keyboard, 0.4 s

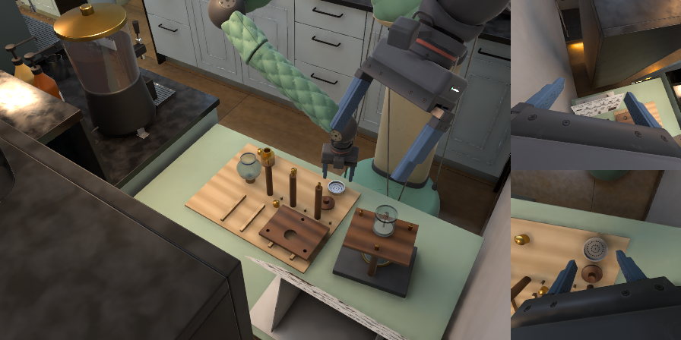R 200 1081 1002, 0 100 0, 97 0 -23, 72. L 119 391 414, -49 81 -33, -49 6 87, 110. Camera 1164, -5 72 69, 100 7 0

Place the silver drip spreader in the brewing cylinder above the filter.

R> a1 f13 w1 e1
